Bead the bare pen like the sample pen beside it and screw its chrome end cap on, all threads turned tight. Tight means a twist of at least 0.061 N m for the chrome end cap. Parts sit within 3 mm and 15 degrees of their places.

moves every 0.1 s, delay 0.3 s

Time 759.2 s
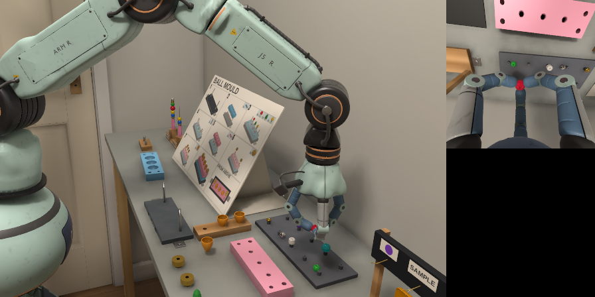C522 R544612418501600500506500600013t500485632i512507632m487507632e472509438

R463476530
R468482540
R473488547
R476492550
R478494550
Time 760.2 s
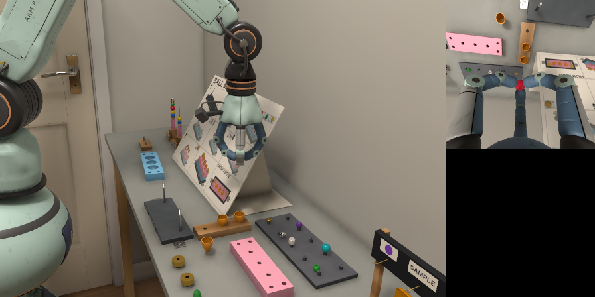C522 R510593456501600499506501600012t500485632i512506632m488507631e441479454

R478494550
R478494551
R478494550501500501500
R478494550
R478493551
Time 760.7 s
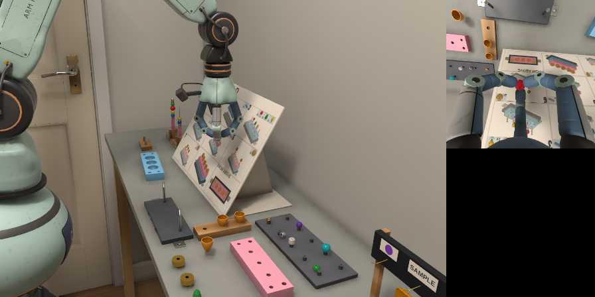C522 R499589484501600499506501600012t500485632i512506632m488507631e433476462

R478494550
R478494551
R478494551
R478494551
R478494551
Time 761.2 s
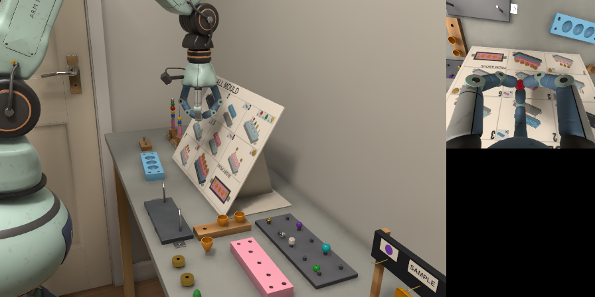C522 R487586512501600499506501600012t500485632i512506632m488507631e429475468

R478495550
R479497550
R481500552
R485504552
R488509553
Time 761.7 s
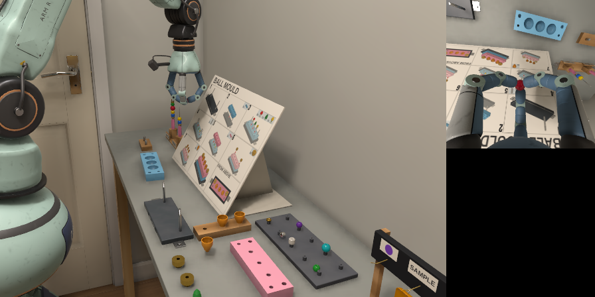C522 R476583540501600500506500600012t500485632i512506632m488507631e428478479

R491513552
R493516551t500506496i493493495m506496496
R496516546
R497515540
R498513533
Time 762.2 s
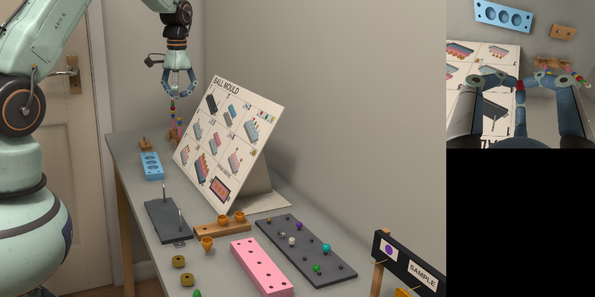C522 R470587568500600499506501600012t500485632i512506632m488507631e431488497

R498510527
R499507519
R499505512
hold
R500500501
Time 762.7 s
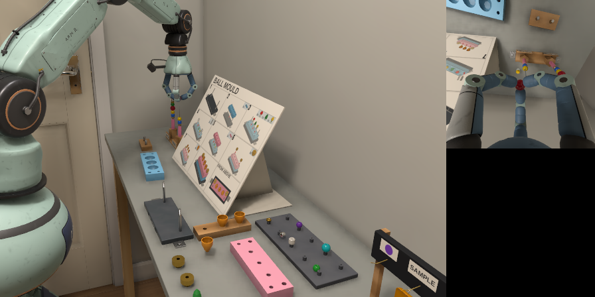C522 R468594587500600500506500600012t500485632i512506632m488507631e433503512

hold
hold
R501504501
R501508501
R500508501
R500506500
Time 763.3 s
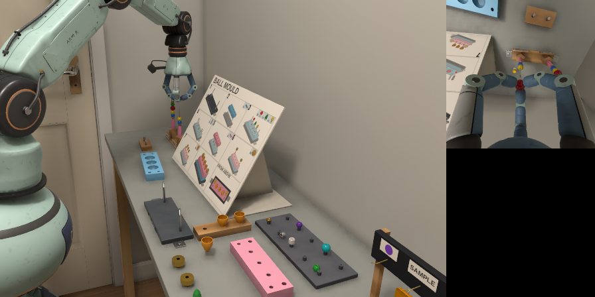C522 R468594589500600500506500600012t500485632i512506632m488507631e433506515

R500504500
R500504500
R500503500
R500503500
R500503500
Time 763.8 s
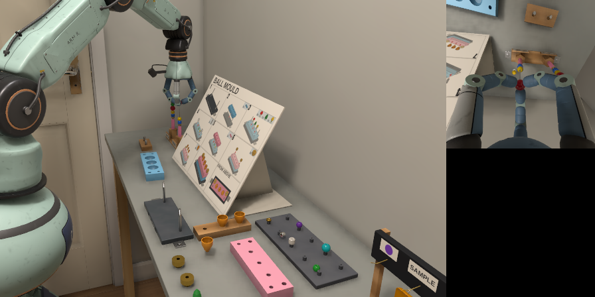C522 R469598590500600500506500600012t500485632i512506632m488507631e433507515

R500504500
R500508500
R500512500
R500514500
R500515500
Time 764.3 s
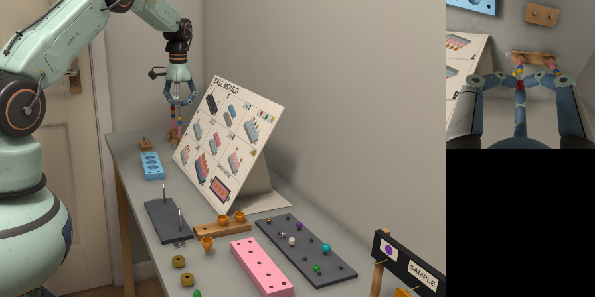C522 R469600590500600500506500600012t500485632i512506632m488507631e434508516

R500512500
R500507500t500505497i494495495m504497497
R499504500t500502499i498498498m502499499
R500503500t500499500i501500500m499501500
Rt500497500i503501500m497502500
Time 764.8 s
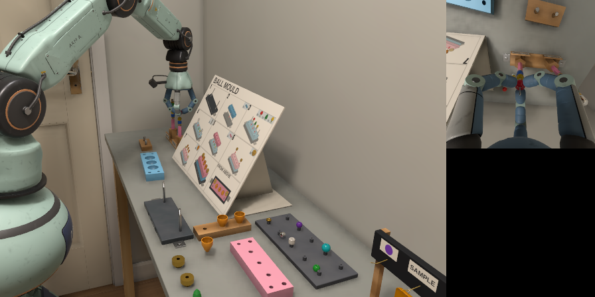C522 R469607590500600500506500600012t500485632i512506632m488507631e434510517

R500500500t500495500i504502500m496502500
Rt500494500i506504499m495503500
Rt500496500i504504500
Rm498501501
hold
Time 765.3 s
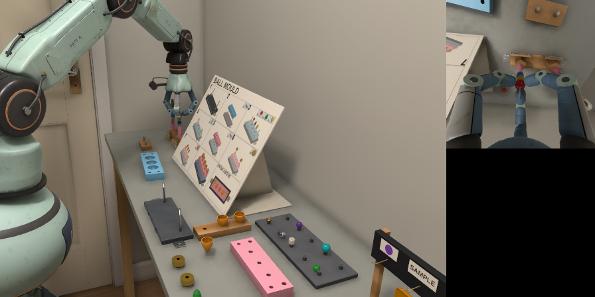C522 R469608590500600500506500600018t500482632i515507633m485509632e435511518

hold
R500484500t500502499i499499499m501499499
R500468498t500505499i495497498m504498498
R500460487t500502500i498499499m502499499
R500463474499501500500t500503499i496498498m505498498
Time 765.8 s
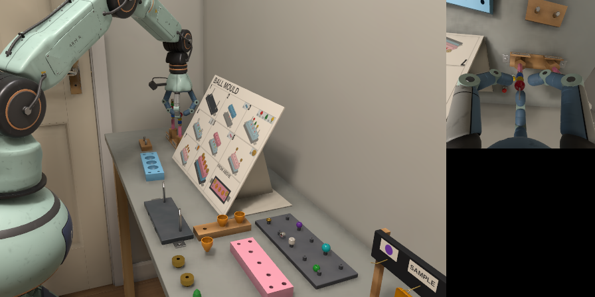C522 R469608590500600500506500600027t500478632i519511632m482510633e435511518

R501470461500503500500t500499501i501501501m499501501
R501478452500505501500
R502482448500506501500i502501502
R504485448500506501500
R507489448500506501500
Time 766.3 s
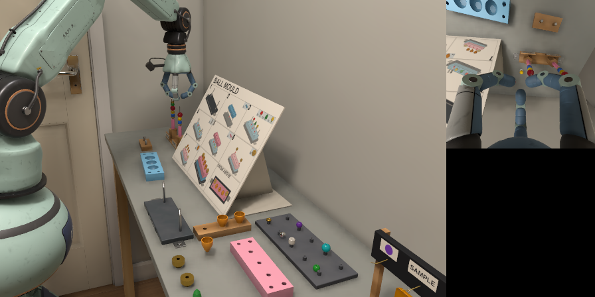C522 R468590580501600501508499600019t500482631i515509631m485509631e432497507

R511492447500506501500
R516497449500506501500
R520501449500506501500
R522504450500506501500
R523505452500506501500
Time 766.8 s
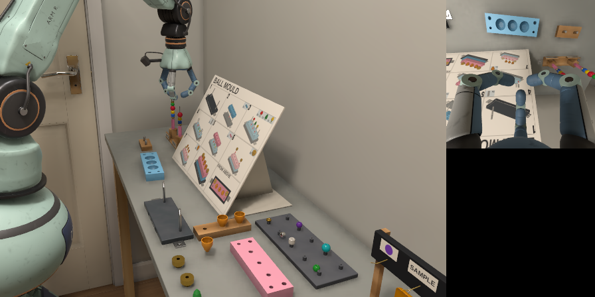C522 R470583551499600502519498598023t500481632i517510633m483510632e428481485

R523505452500506501500
R523506451500506501500
R523506452500506500500
R524506451500506500500
R524506451500506501500
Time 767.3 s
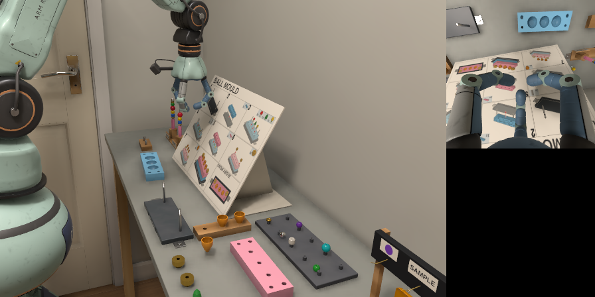C522 R481585524497600504530497595023t500481632i517510633m483510632e428476472

R524505452500506500500
R523506452499506500500
R523506451499506500500
R523506452500506501500
R524506452500506501500
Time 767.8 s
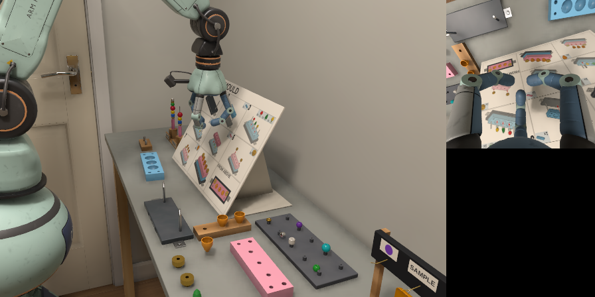C522 R494588497497600506540496591023t500481632i517510633m483510632e431475464

R524506451500506500500
R523506451500506500500
R523506452500505500500
R523506452500505500500
R524506451500506500500
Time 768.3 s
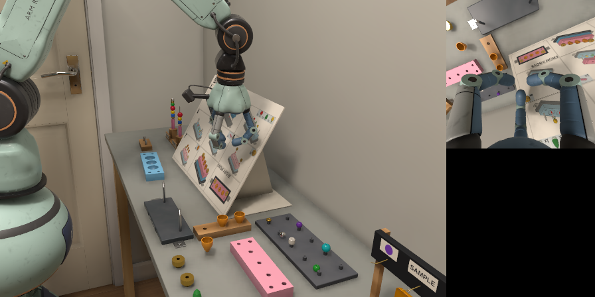C522 R506591470496600507551496586023t500481632i517510633m483510632e438478458

R523506452500506501500
R524507452500506501500
R525509453500506500500
R527514457500506500500
R530520461500506500500
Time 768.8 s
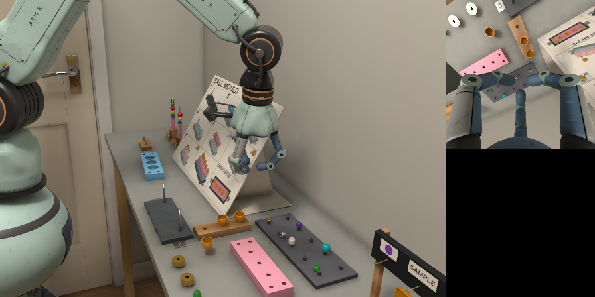C522 R518594443495599509560495580023t500481632i517510633m483510632e449484449

R533527468500506500500
R534532476500506500500
R532534483500504500500
R530534488
R524532492
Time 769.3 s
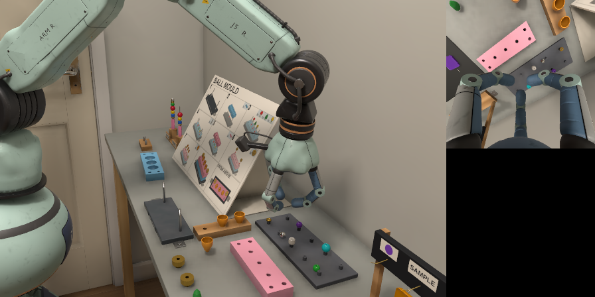C522 R533603420495599511568495573023t500481632i517510633m483510632e464498437

R516528496
R508523498
R504518500
R501510500
hold
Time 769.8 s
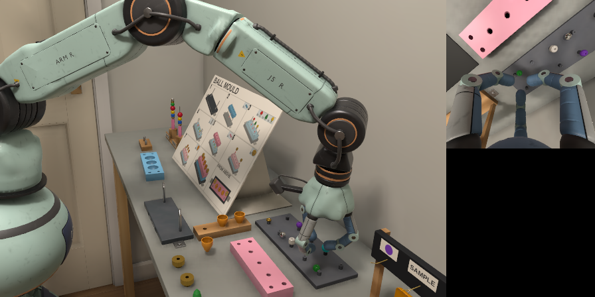C522 R546621413495599511571496570023t500481632i517510633m483510632e477519431

R500500500
hold
R500501501500501500500
R499507501497503499500
R499513502495505498500
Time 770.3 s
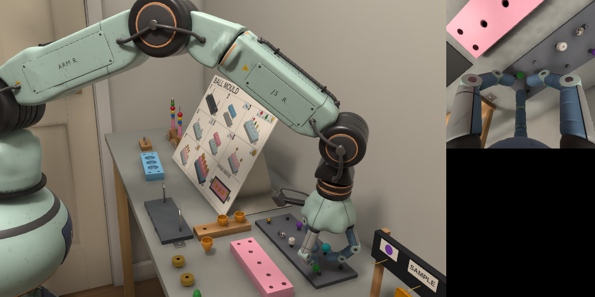C522 R547625413495599511571495570023t500481632i517510633m483510632e478522430

R500514502496504499500
R500511502
R500508501
R500506500t500505500i496497500m504498500
R500504500
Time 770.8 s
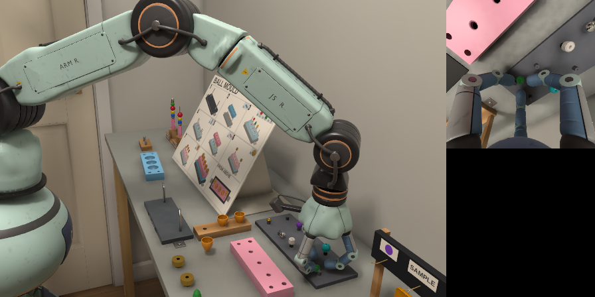C522 R547630414497600506575498566023t500481632i517510633m483510632e478522432

Rt500505500i496497500m504498500
Rt500504500i495498500m504497500
R500500500t500504500i495498500m504497500
Rt500504500i495498500m504497500
Rt500500499i498499498m501499499
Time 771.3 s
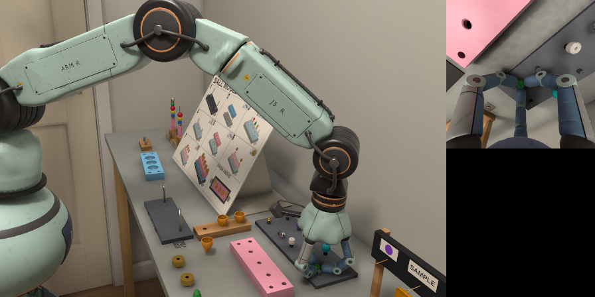C522 R547633414497600506575498567014t500486632i513507633m487508632e479524432

Rt500503497i495497495m505497496
Rt500505495i492495492m508495493
R500498500t500506496
R498487501i493495495
R494474502
R482466505
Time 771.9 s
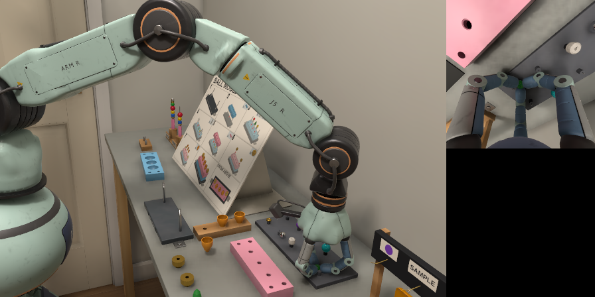C522 R547633414497600506575498567008t500488632i510506632m489506632e479524432

R470463509
R462465515
R459470522
R461477531
R464483539
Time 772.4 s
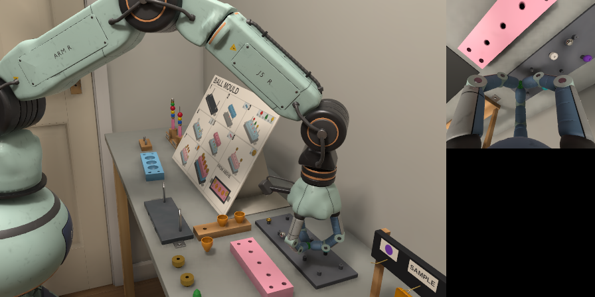C522 R540619416498600506575498567008t500488632i510506632m489506631e472510435

R467488544
R470491547
R471493548
R472494548
R472494548
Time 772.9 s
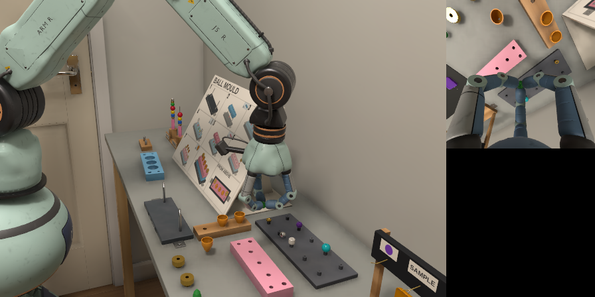C522 R520608434498600506575498567008t500488632i510506632m489506631e456490445

R472494548
R472494548
R472494548
R472493548
R472493548
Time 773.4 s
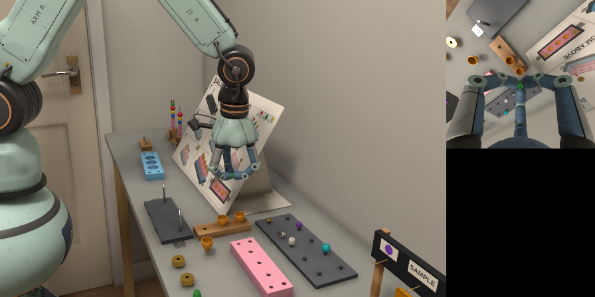C522 R506604461498600506575498567008t500488632i510506632m489506631e445481456

R472494548
R473494547
R473494547
R472494548
R471494549
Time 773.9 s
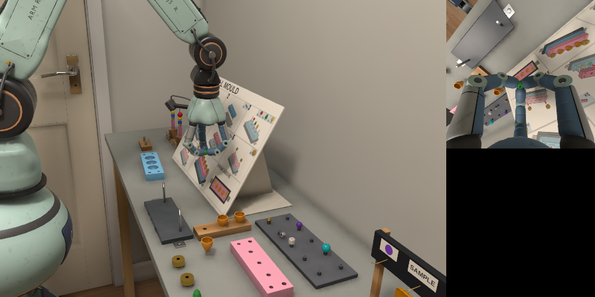C522 R491601487498600506575498567008t500488632i510506632m489506631e435477464

R472493548
R473493547
R473494548
R472495549
R474495549i494494496
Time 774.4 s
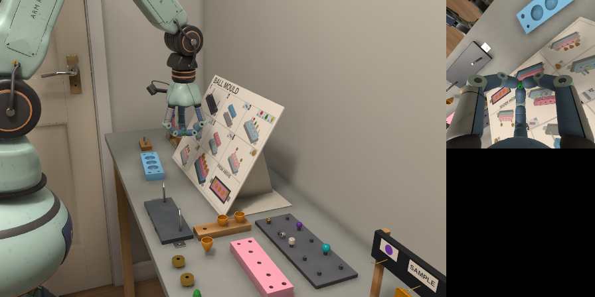C522 R476598514498600506575498567008t500488632i510506632m489506631e428476470

R478495551
R484496553
R492497554
R499499555
R506501554
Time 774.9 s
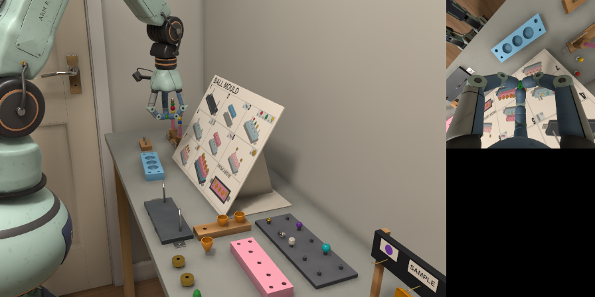C522 R463594541498600506575498567008t500488632i510505632m490506631e426478481

R511501553
R512501547
R511501543
R509501536
R507501528
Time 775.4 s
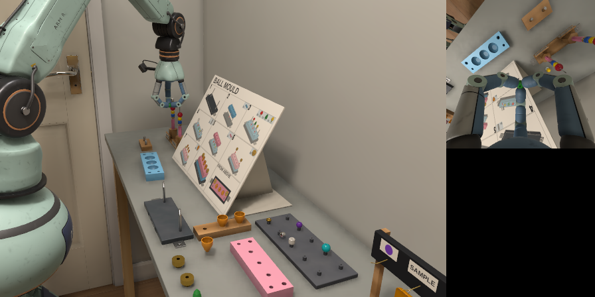C522 R464594570497600506575498567008t500488632i510505632m490506631e430490499

R505501519
R503501513
R502500506
hold
hold
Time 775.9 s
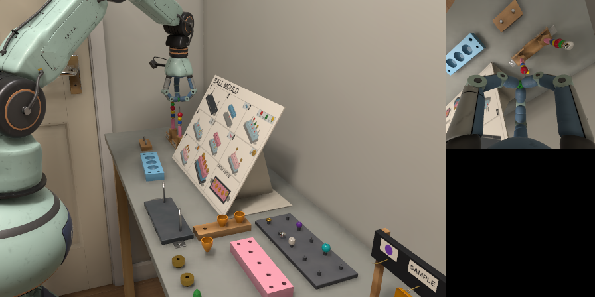C522 R468594588497600506575498567008t500488632i511505632m490506631e434502511

Rt500506496i493496495m506495495
R500501500
R500505501499500500500
R500508501497500501500
R500509501
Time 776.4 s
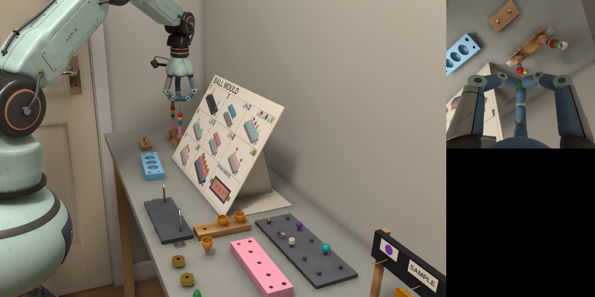C522 R469594589497600506575498567008t500488632i511505632m490506631e434503512

R501507501
R500505500
R500503500
R500503500
R500504500
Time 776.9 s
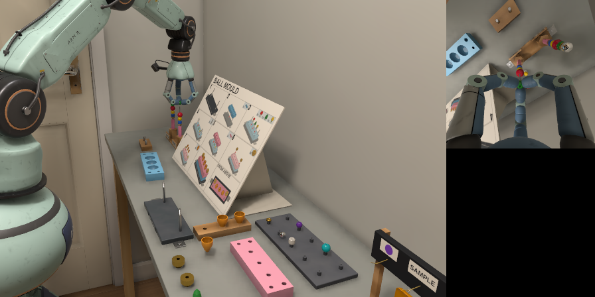C522 R469598590496600504575500567008t500488632i510505632m490506631e435506514

R500504500
R500504500
R500506500
R500508500
R500508500
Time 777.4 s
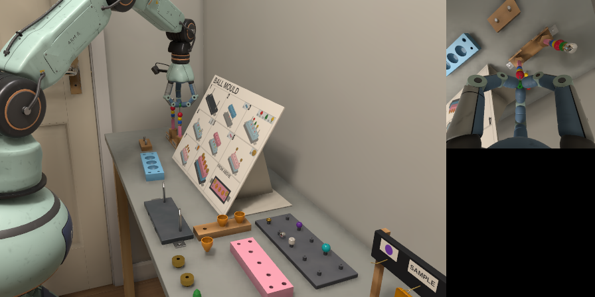C522 R469600590496600504575500567008t500488632i510505632m490506631e435507514

R500506500t500504497i495497497m505496497
R499504500t500502499i498499499m502499499
R499503500t500499500i501500500m499501500
Rt500497500i503501500m497502500
Rt500495500i504502500m496502500
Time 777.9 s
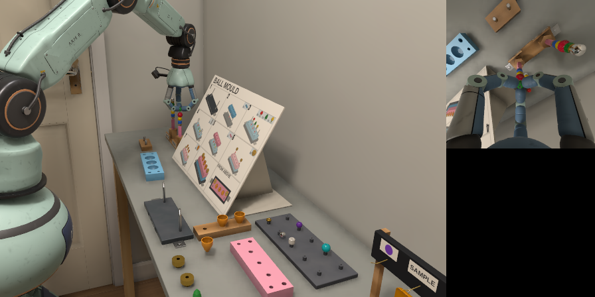C522 R469603590496600504575500567008t500488632i510505632m489506632e435508515

Rt500493500i506504500m494503500
Rt500496500m496502500
Ri503502500
R500496499t500501500i500501500m500500501
R500482498i499500500
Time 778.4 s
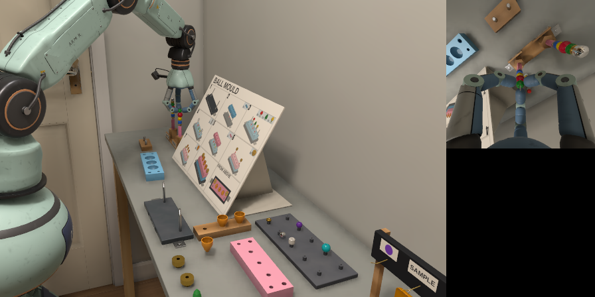C522 R469604590496600504575500567018t500482632i514507632m486508632e435509515

R498470493
R493475475500498500500
R488487457500496500500
R486495448499493499500
R486499447499491499500
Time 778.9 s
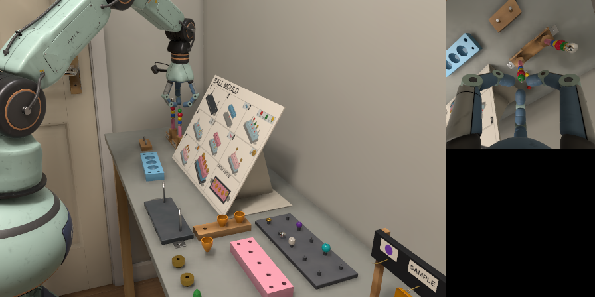C522 R469597588496600504575500567022t500481632i516509633m484509633e434505513

R488501447499491500500
R492501444499491500500
R500502444499491500500
R507504446499491500500
R514506447499491500500
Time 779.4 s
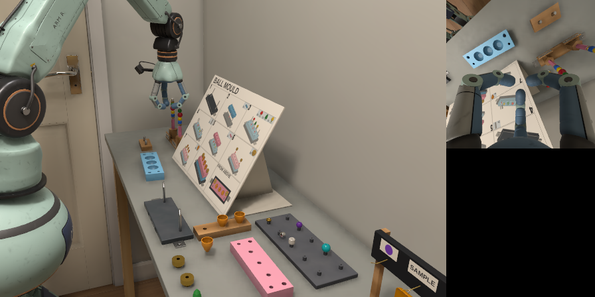C522 R461594562497600504565499576021t500481632i516509633m484509633e429486494

R520507449499491500500
R523508449499491499500
R524508450499491499500
R524508451499491499500
R525508451499491499500
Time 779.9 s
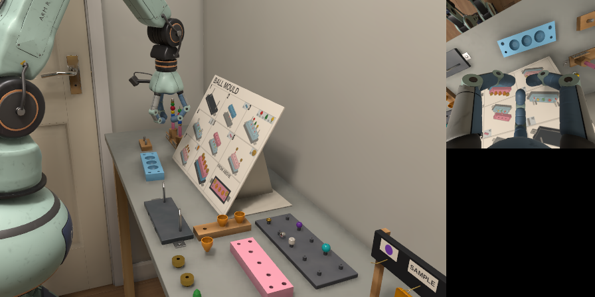C522 R465596532497600503552499586021t500481632i516509633m484509633e427477478

R525508451499490499500
R525508451499490499500
R525508451499491499500
R525508451499491499500
R525508451499491499500
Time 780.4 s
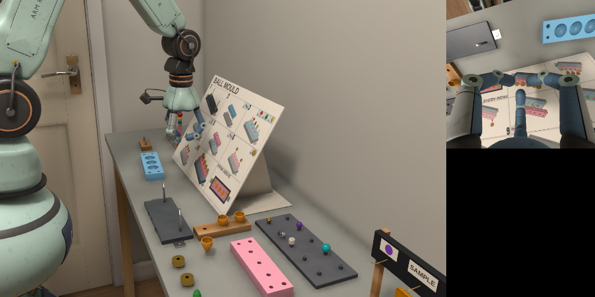C522 R477601505498600502536499593021t500481632i516509633m484509633e430476469

R525508450499491499500
R525508451499491499500
R526508451499491499500
R529510454499491499500
R535511460499491499500
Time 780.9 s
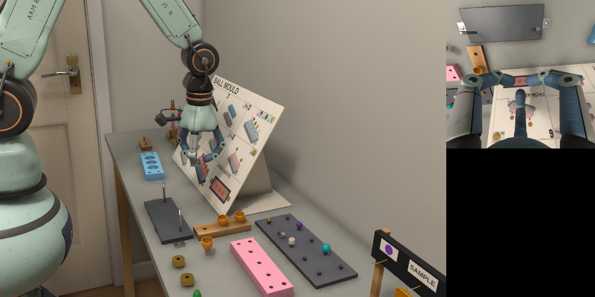C522 R490605478499600502519499598021t500481632i516509633m484509633e436477462

R543514472499491499500
R548515486499491499500
R549516500499493499500
R545515510499495499500
R536517512
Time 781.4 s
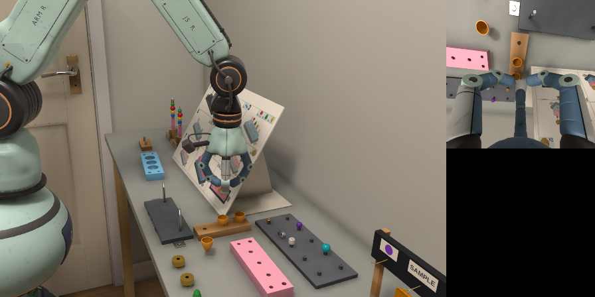C522 R504610456499600501503499600021t500481632i516509633m484509633e449484455

R527519509
R515519505500500499500
R507516503
R502510501
hold
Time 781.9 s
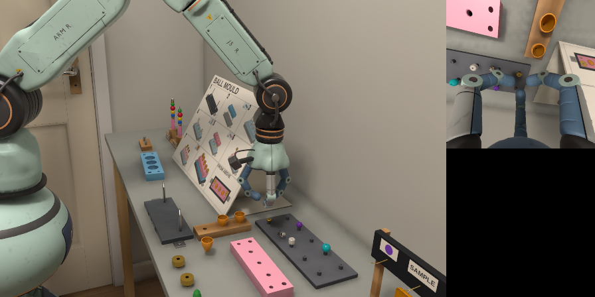C522 R528620456499600500494500600021t500481632i516509633m484509633e464498456

hold
R500501501
R500507501
R499513500
R499514500
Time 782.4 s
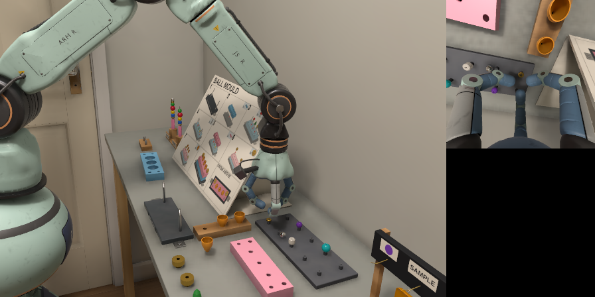C522 R529624457500600500493500600021t500481632i516509633m484509633e467501456

R500512500
R500509500
R500505500t500504500i496498500m505498500
R500503500
R500502500t500504500i496497500m505497500
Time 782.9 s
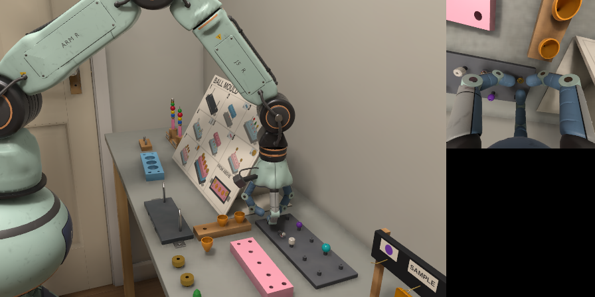C522 R529630457500600500494500600021t500481632i516509633m484509633e469505457

Rt500504500i496498500m503498500
Rt500501500i498499499m502498499
Rt500505497i492495494m508495494
Rt500502499i497498498m504498498
Rt500504498i494496497m506497496
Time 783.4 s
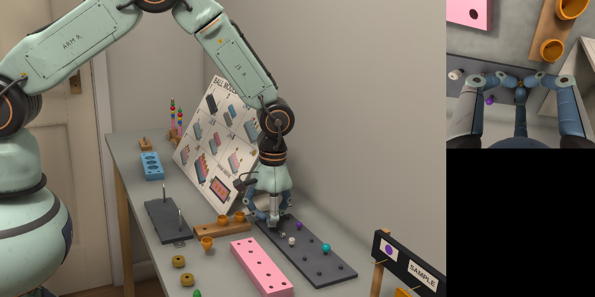C522 R529631457500600500494500600011t500486632i512507633m489507633e470506457

R500498500i493496496m507496496
R498487500t500505497i492496495m507495495
R493475498t500506496i491496494m508495494
R479469493
R465469490t500505497i492496495m507496495
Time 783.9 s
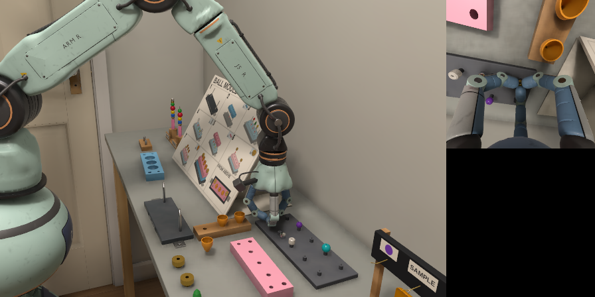C522 R529631457500600500494500600007t500488632i510505632m491505632e470505457

R456471490i493497495m506496495
R453474494t500504497i494497495m505497496
R455478508i495497496
R458481524t500503498i495498496m504497497
R466485539
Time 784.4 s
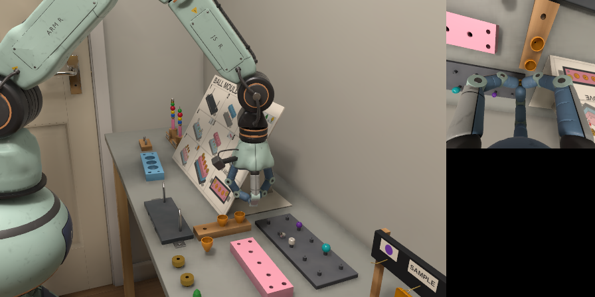C522 R516616454501600500493500600006t500488632i510505632m491505632e456490455

R475490547i495498497
R480493550
R480493552
R481492552
R481492553
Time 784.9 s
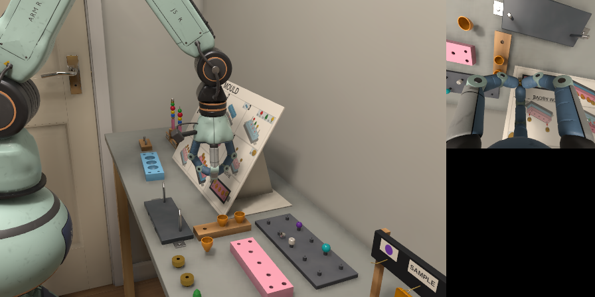C522 R496607469501600500494500600007t500488632i510505632m491505632e440479460

R481493552
R481493552
R481493551
R481493552
R481493552m504498498
